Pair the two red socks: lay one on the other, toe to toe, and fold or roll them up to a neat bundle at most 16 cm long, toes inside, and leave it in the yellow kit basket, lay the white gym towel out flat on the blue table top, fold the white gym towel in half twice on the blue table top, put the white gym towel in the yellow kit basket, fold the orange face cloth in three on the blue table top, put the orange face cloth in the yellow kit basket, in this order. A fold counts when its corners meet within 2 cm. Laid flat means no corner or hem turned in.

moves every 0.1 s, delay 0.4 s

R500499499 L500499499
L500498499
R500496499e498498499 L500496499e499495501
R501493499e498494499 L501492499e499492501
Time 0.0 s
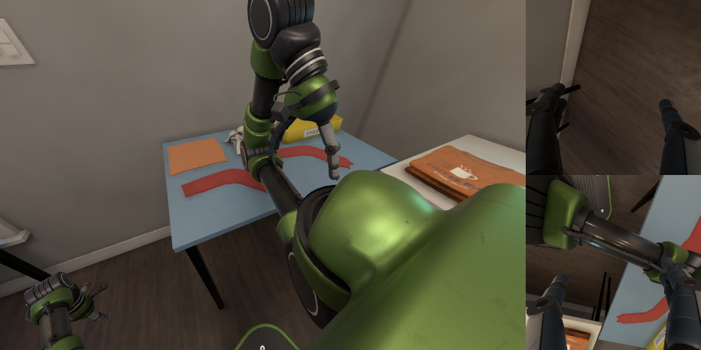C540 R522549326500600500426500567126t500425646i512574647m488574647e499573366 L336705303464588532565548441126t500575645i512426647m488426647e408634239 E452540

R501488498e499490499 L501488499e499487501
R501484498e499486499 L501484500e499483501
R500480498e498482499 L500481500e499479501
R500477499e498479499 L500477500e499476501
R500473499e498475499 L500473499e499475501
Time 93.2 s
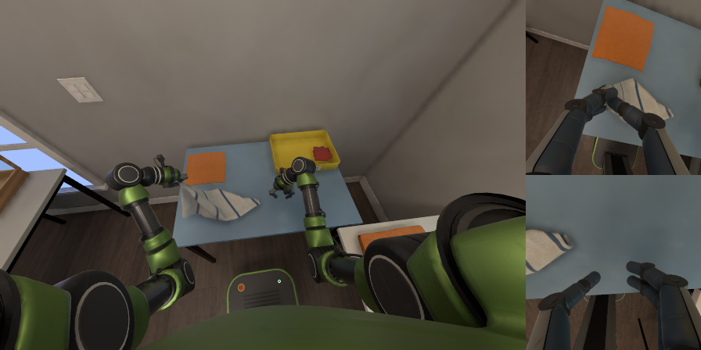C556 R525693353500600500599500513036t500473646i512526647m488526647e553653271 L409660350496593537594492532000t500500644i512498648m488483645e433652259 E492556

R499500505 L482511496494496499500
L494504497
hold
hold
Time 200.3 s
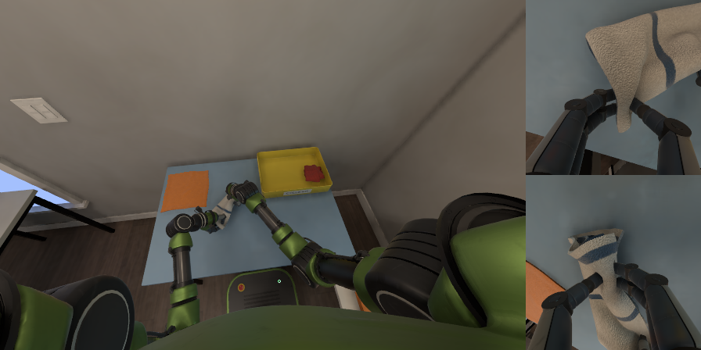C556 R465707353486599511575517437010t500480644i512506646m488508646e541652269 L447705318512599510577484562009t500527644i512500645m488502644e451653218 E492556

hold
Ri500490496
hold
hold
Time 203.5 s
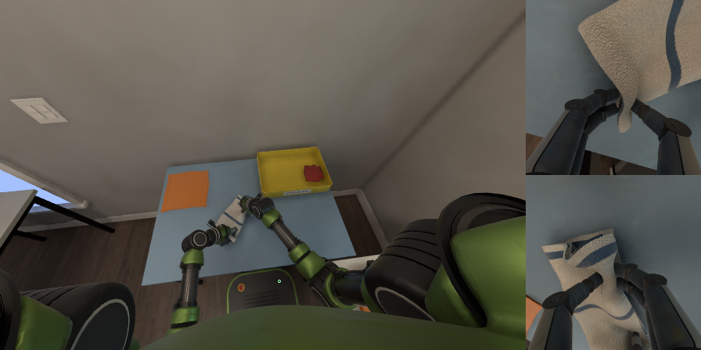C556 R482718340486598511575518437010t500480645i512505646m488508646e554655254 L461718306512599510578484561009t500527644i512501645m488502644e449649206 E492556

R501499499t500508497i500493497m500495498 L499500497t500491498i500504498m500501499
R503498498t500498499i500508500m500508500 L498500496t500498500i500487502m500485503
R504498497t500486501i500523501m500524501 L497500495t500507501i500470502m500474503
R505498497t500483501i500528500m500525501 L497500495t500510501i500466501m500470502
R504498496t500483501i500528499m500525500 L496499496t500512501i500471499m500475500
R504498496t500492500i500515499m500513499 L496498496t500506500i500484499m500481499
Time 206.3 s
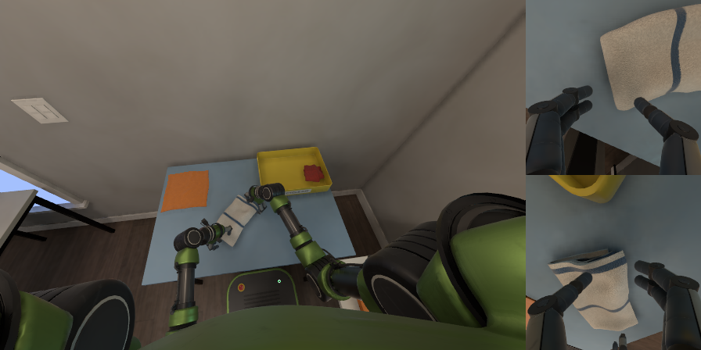C556 R491712349483598491576508436059t500461645i512537646m488537646e550654264 L454711304506600504576493564058t500538645i512463647m488463646e451649206 E492556

hold
hold
hold
hold
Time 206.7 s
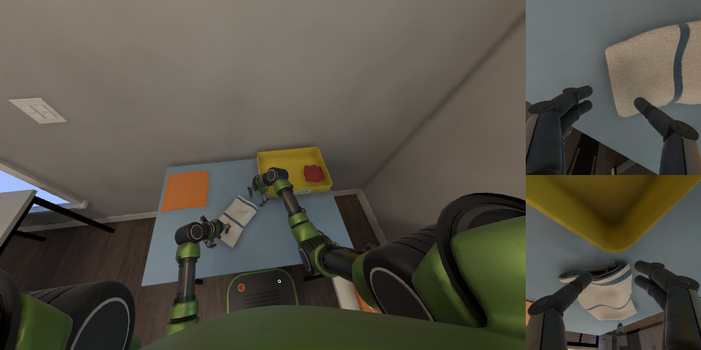C556 R494712355480595476577500437059t500461645i512537646m488537646e547651276 L451711305500600500575500567058t500538645i512463647m488463646e449650208 E492556

R500499500 L499499500
hold
hold
L500500500
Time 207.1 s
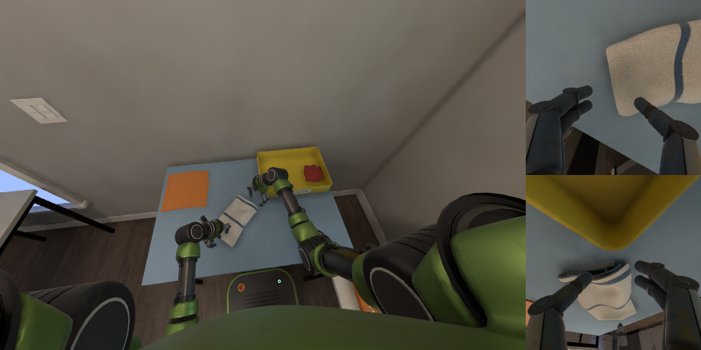C556 R494712356481595476577500437059t500461645i512537646m488537646e547651276 L451711306500600500575500567058t500538645i512463647m488463646e449650208 E492556

hold
hold
hold
R499500494502487501500t500508500i500492500m500492500 L496496501500504501500t500492500i500508500m500508500
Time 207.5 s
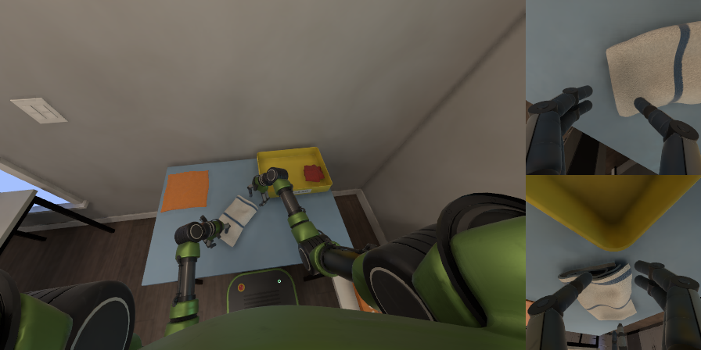C556 R494712356481595476577500437059t500461645i512537646m488537646e547651277 L451711306500600500575500567058t500538645i512463647m488463646e449650209 E492556

R498500488504474501500t500512500i500488500m500488500 L491492504501508502500t500498500i500501500m500501500
R497500483507460502500t500512500i500488500m500488500 L485488507501512503500t500494499i500505499m500505499
R496501479508452503500t500503500i500498500m500498500 L482486508501515503500t500495500i500505500m500505500
R495501477509448503500t500507498i500495499m500495499 L480485509502516502500i500505500m500505500
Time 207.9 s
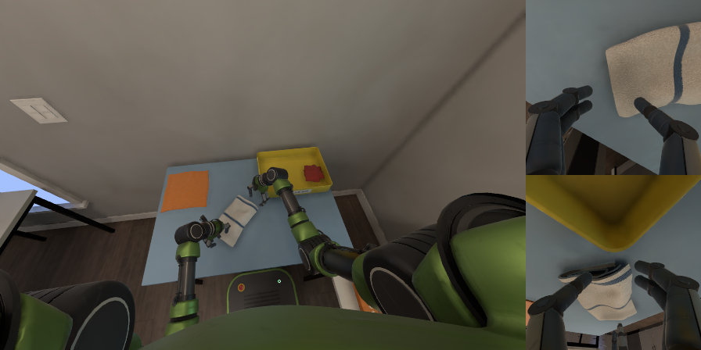C556 R494712356481595476578500437058t500462645i512537646m488537646e546651277 L451711306500600500575500566058t500538645i512463647m488463646e450650209 E492556

R495500477509446503500t500501500i500499500m500499500 L480485509503517501500t500496501i500504501m500504501
R495500477509446503500t500506499i500494499m500495499 L480485508504516501500t500499500i500501500m500501500
R496500477509447503500t500500501i500498500m500499501 L480485508504516501500t500495499i500504499m500504499
R496502478508449503500t500503500i500497500m500498500 L481485508504515501500t500498500i500503500m500503500
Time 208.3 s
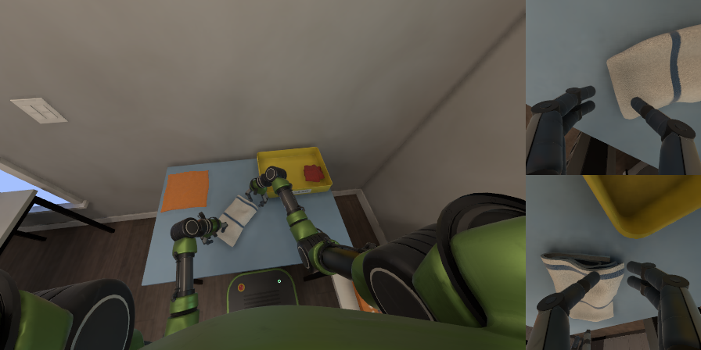C556 R493712351488597477596505471037t500473645i512527647m488526646e546651278 L447708308498600501582501557047t500532645i512468646m488468646e450651213 E492556

R497504481507453502500t500498501i500501501m500500501 L482486507505515501500t500496499i500503499
R498510486505467501500 L483486507505514502500t500501501i500501501
R499516490503481501500 L483487507505513502500
R500522494 L484487507505513502500
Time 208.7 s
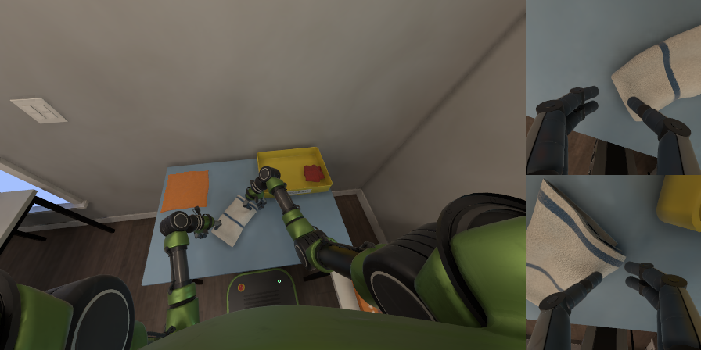C556 R492713343498599484593507535030t500477645i512523646m488524646e543650279 L440702311497600506592500540039t500528645i512472646m488472646e452653219 E492556

R500524497 L485488506505512501500
R500517499 L490492504
hold
hold
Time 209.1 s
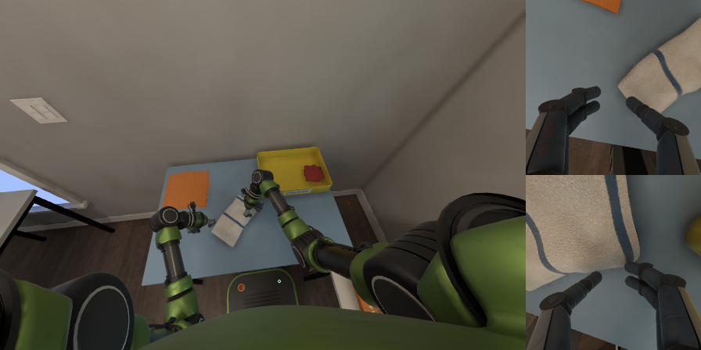C556 R491716338502600491569505572032t500475646i512524647m488524647e541650280 L434698314497599513597500523036t500527645i512474647m488474647e451654224 E492556

hold
hold
hold
R503502497
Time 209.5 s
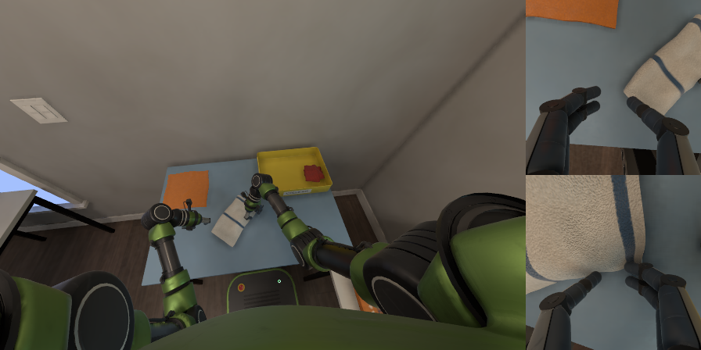C556 R491722338502600492568505573032t500475646i512523646m488524647e541649280 L430695317498598517599500513036t500528646i512474647m488474647e450654228 E492556

R507502495i500502501
R511502492 L500499499
R515502491
R515501491
R513499492
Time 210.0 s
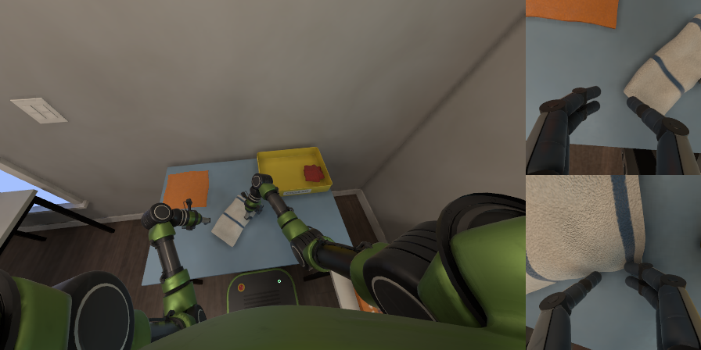C556 R491722338502600492568504573032t500475646i512523646m488524647e541650280 L430695317498599517599500513036t500528646i512474647m488474647e450654228 E492556

R509496495
R504493497i500499500
R498485502
R493479505
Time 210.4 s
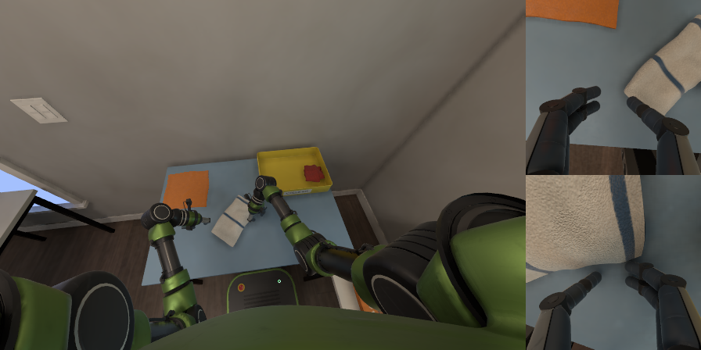C556 R495722335501600492568505573032t500475646i512524647m488524647e543651277 L429695316498599517599500513036t500528646i512474647m488474647e450654228 E492556

R494482505
hold
hold
R500499499
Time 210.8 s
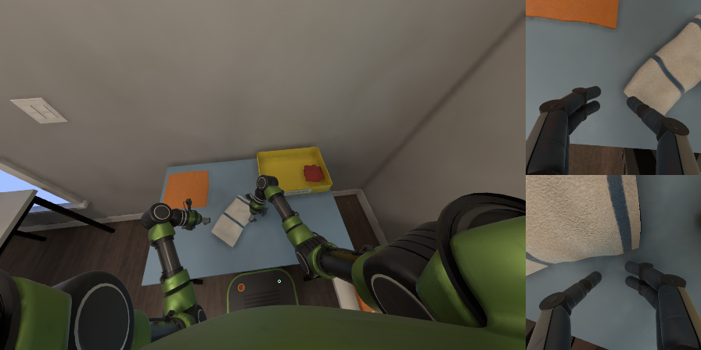C556 R496718335502600492568505573032t500475646i512524647m488524647e544651275 L429695317498599517599500513036t500528646i512474647m488474647e450654228 E492556

hold
hold
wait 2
R501499499
hold
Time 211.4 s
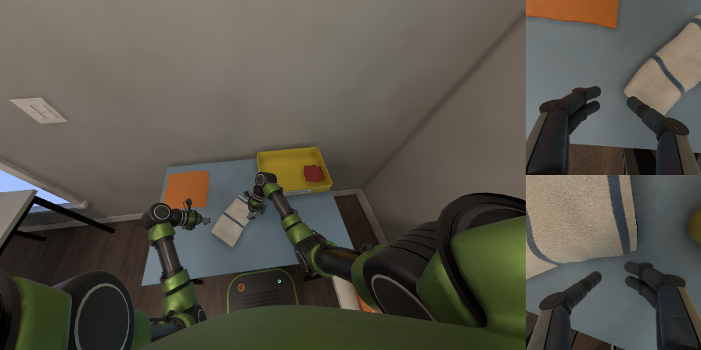C556 R495716336502600492568505573032t500475646i512524647m488524647e543651276 L429695316498599517599500513036t500528646i512474647m488474647e450654228 E492556

R501499498
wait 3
R495501502503495500500
R490503505506491500500
R486508507508487500500
R486513506509487500500
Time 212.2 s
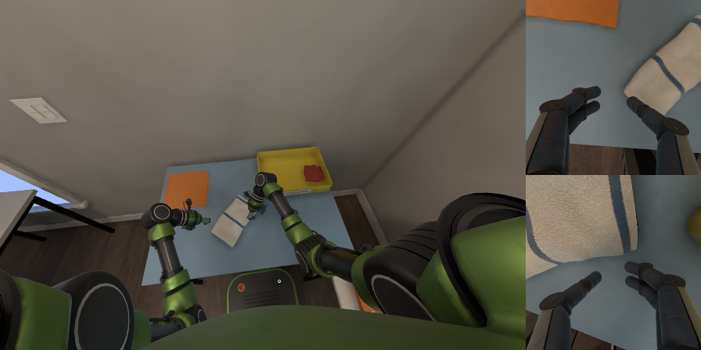C556 R495716336502600492568505573032t500475646i512524647m488524647e544651276 L429695317498599517599500513036t500528646i512474647m488474647e450654228 E492556

R490517504
R495518502
R499513500501499500500
Ri500501500
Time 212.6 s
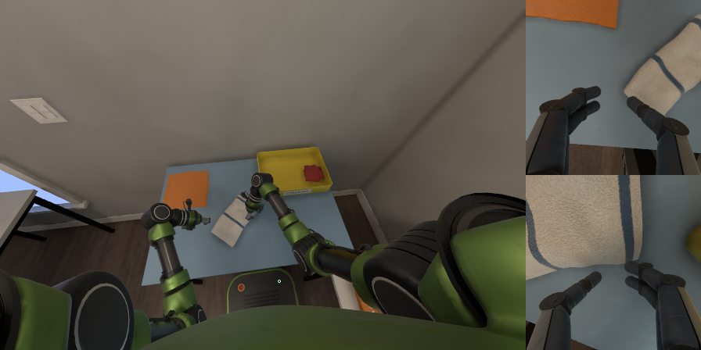C556 R491718338502600500558499581032t500475646i512524647m488524647e541650277 L429695317498599517599500513036t500528646i512474647m488474647e450654228 E492556

R501506498
hold
Rt500501500i500502502
hold
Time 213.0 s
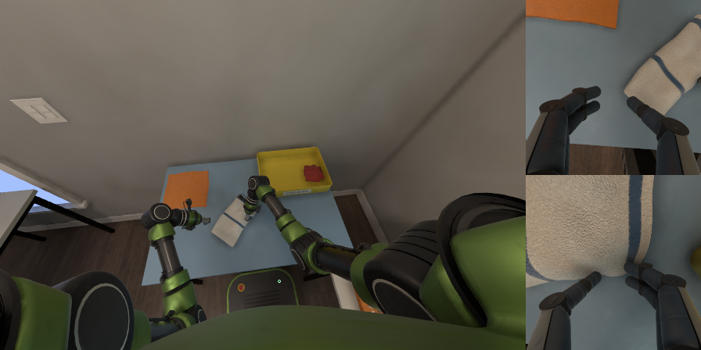C556 R489722339502600504555496583032t500475646i512523646m488524647e540650279 L429695317498598517599500513036t500528646i512474647m488474647e450654228 E492556

Rt500505500i500498502m500495500
R500504497
R499503496t500505500m500495500
Rt500505500i500502501m500495500
R498504495t500505500m500495500
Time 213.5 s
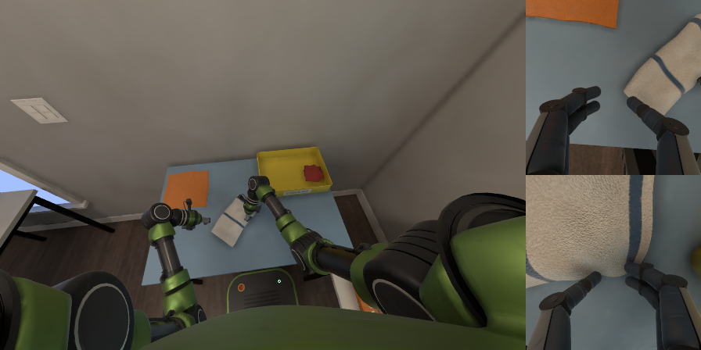C556 R490722339502600504555496583031t500475646i512523645m488523647e540650278 L429695317498598517599500513036t500528646i512474647m488474647e450654229 E492556

R498504495t500505500m500495500
R498504495t500506500i500501501m500494500
R498504495t500506500i500501501m500494500
R498504495t500506500i500501501m500494500
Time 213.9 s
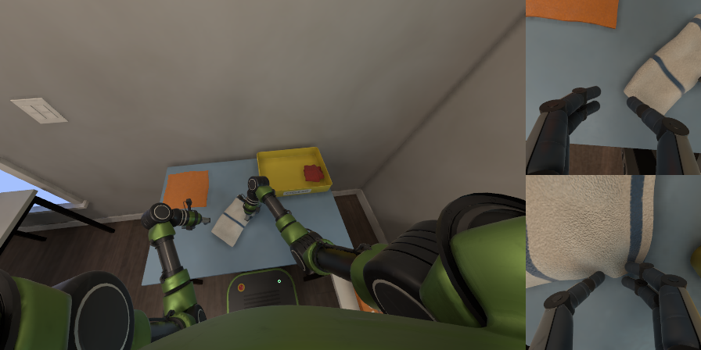C556 R489722339502600504555495583023t500481646i512525646m488517647e540650278 L429695317498599517599500513036t500528646i512474647m488474647e450654228 E492556

R498503495t500506500m500494500
R498503495t500506500i500500501m500494500
Rt500506499i500500501m500494499
R499502496t500506499m500493499
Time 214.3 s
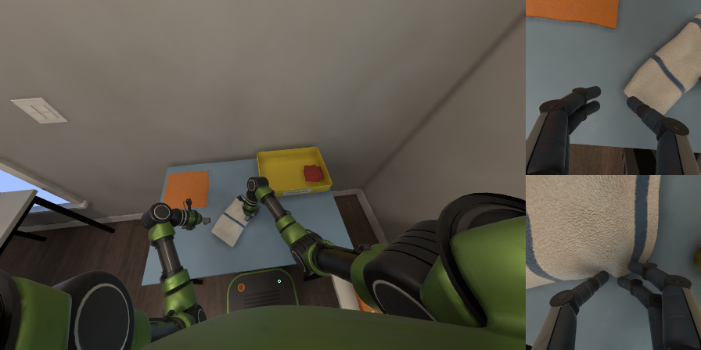C556 R489722338503600504556495583017t500486646i512529646m488511647e540650277 L429695317498598517599500513036t500528646i512474647m488474647e450654229 E492556

Rt500506499i500499500m500493499
Rt500505500i500499500
Rt500503499i500497500m500497499
R500502498t500507496i500492499m500493496
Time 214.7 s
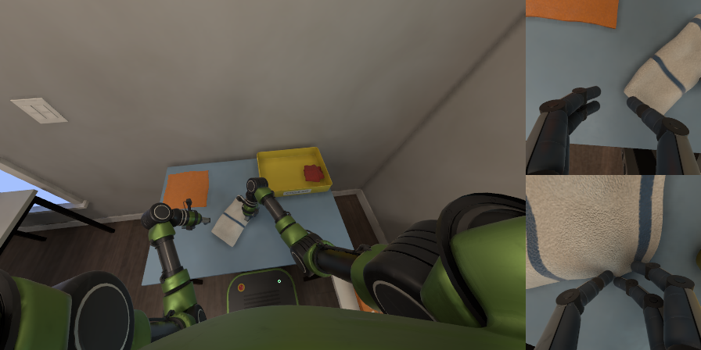C556 R488722337503600504556495583010t500492646i512532646m488506647e540651277 L429695317498599517599500513036t500528646i512474647m488474647e450654228 E492556

Rt500512493i500487498m500489494
Rt500513493m500488494
hold
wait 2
R501492497500500500500t500509496
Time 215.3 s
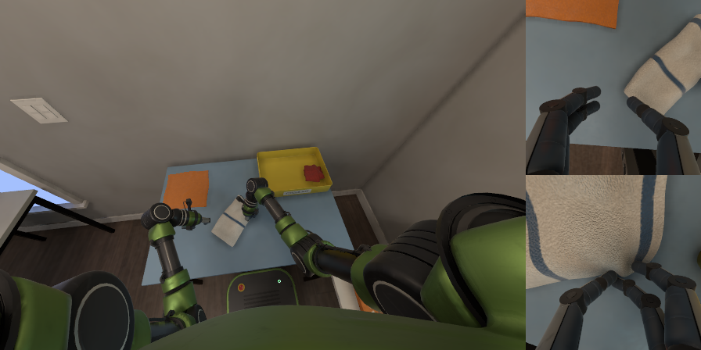C556 R488722337503600504555495583003t500497644i512532646m488503647e540651276 L429695317498599517599500513036t500528646i512474647m488474647e450654228 E492556

R501481497502500501500
R500469498504500501500i500495500
R500462499505500501500t500509495i500496500m500488495
R501460499505500501500m500487495
R501463499504500501500t500510495
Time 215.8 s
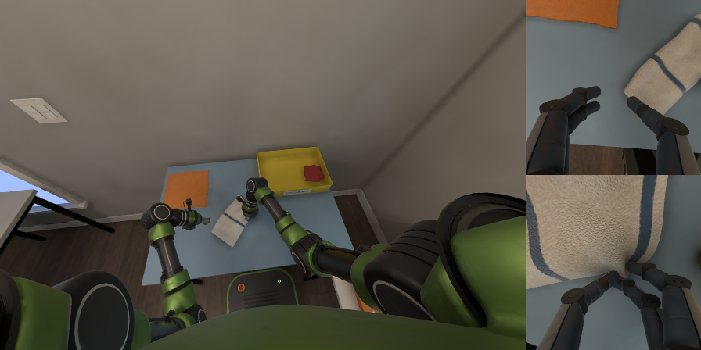C556 R488721336503600504555495583000t500500644i512524645m488503647e541651275 L429695317498599517599500513036t500528646i512474647m488474647e450654228 E492556

R501475499503500500500
R501487499i500498500m500487494
R501496499t500510495
hold
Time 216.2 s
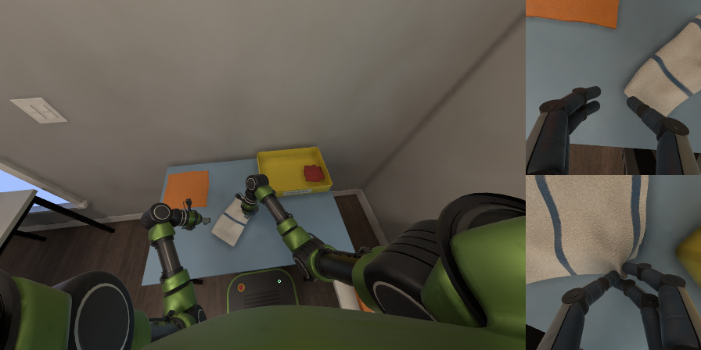C556 R488710336501600509555492583000t500500644i512520645m488503647e543652272 L429695317498599517599500513036t500528646i512474647m488474647e450654228 E492556

hold
Rt500510495i500498499
hold
hold
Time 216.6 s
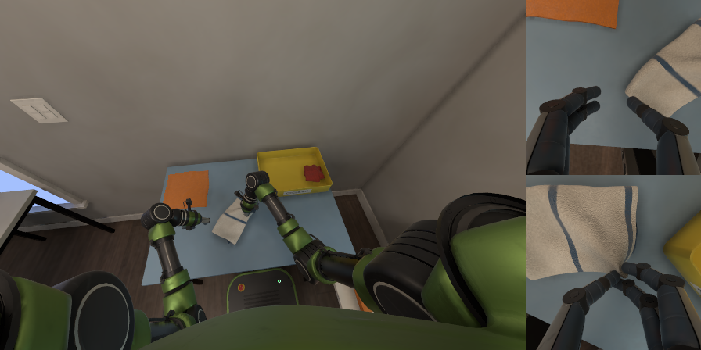C556 R488704336501599512555490583000t500501644i512519645m488503648e543652271 L429695317498599517599500513036t500528646i512474647m488474647e450654228 E492556

R499490501501502502500
R497477504503505503500
R494458507505509505500
R492444510507512507500
R491434512508514509500
R490429513509515509500
R490427514509515509500
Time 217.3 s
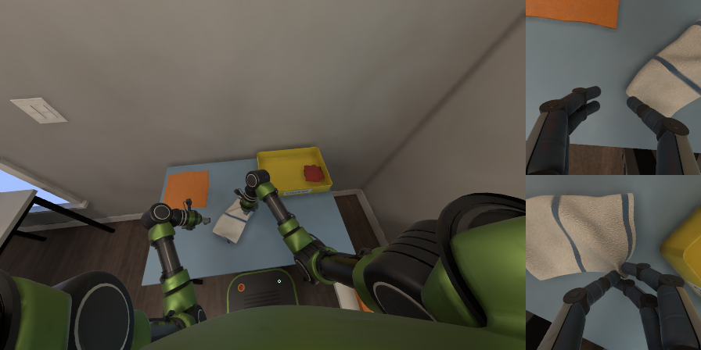C556 R487699337500599514558489581000t500501644i512519645m488503648e543652271 L429695317498599517599500513036t500528646i512474647m488474647e450654228 E492556

R490427513509516509500
R490428513509516510500
R489428513510516510500
R489428513510515509500
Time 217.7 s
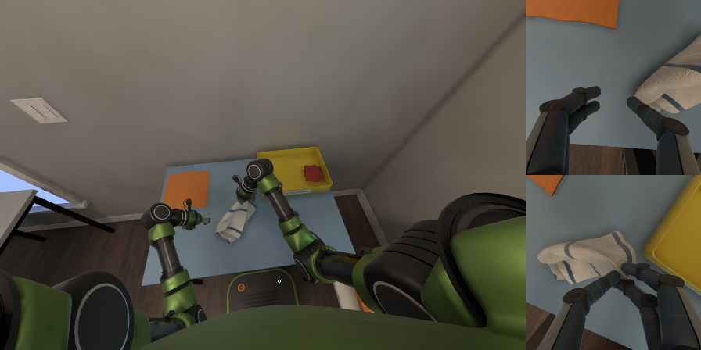C556 R483674343492596525573488567000t500501644i512519645m488503648e542652273 L429695317498599517599500513036t500528646i512474647m488474647e450654228 E492556

R489427513510515509500
R489427513509515509500
R490428513509516510500
R490428513509516510500
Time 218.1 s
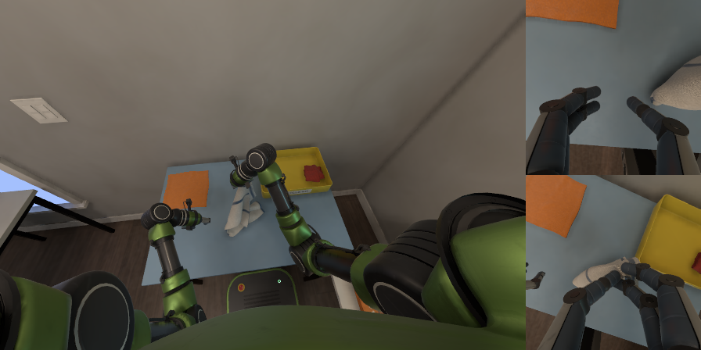C556 R480652347488592536585490553000t500501644i512519644m488503648e539650277 L429695317498599517599500513036t500528646i512474647m488474647e450654228 E492556

R489428513510516510500
R489427513510515509500
R489427512510515509500
R489428512509515509500
